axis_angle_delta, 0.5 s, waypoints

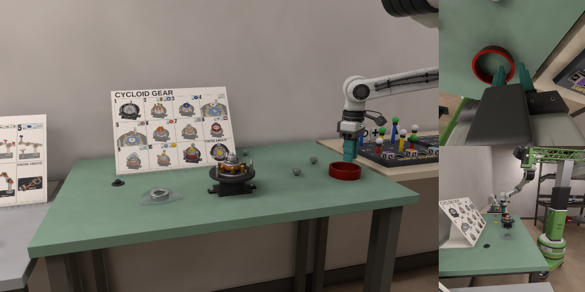R 632 -104 53, 0 -1 -100, 58 -82 1, 30. Base. Camera -262 557 389, 93 -22 -28, -24 -97 -1

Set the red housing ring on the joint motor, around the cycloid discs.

position: -0.1 -0.3 -1.7; rotation: 0.12 -0.73 -0.68 0.1
base: 0.0 0.0 0.0
